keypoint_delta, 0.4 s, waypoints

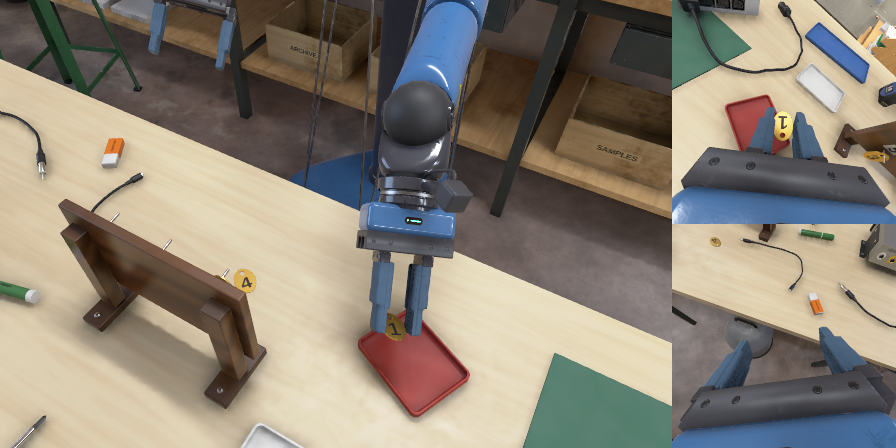R -238 463 757, -22 71 -67, -97 -24 7, 94. L 64 495 287, -11 62 -78, -98 -20 -2, 27. Base. Camera 574, 0 76 65, 100 0 0

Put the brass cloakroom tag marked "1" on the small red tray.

R500500500 L519511491510507503502489493 B499500500
